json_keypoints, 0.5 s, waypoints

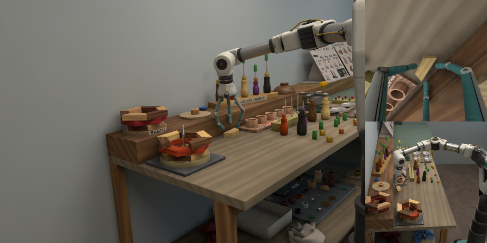R 659 -412 49, 4 -16 -99, 100 0 4, 59, tips 0 -36 199, 31 18 200, -31 18 200. Base. Camera -88 833 403, 62 -75 -22, -78 -62 -7
{"arm": {"points": [654.1, -392.7, 167.1, 619.6, -412.1, 47.2, 698.6, -411.9, 50.4], "thumb": [0.0, -35.9, 199.1], "index": [31.2, 17.9, 199.7], "middle": [-31.1, 17.9, 199.7]}, "base": [0.0, 0.0, 0.000]}

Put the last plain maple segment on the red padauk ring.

{"arm": {"points": [656.9, -392.5, 135.9, 621.0, -409.6, 16.0, 699.9, -413.9, 19.0], "thumb": [0.0, -36.1, 199.2], "index": [31.0, 18.1, 199.0], "middle": [-30.7, 18.1, 199.1]}}
